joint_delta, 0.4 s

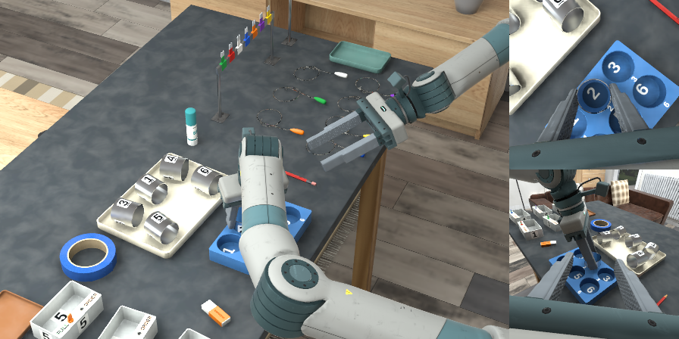R joints 122 48 -113 123 -127 20 -115, 638 -49 976, 58 73 -35, 77 -64 -7, 69. L joints 109 26 -102 84 100 -68 19, 741 78 847, 29 -22 -93, -62 -79 0, 52. Torso joints 448. Camera 39 1142 2065, 41 -64 -65, -85 -53 -1

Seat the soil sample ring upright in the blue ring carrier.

L499503502503500504500523
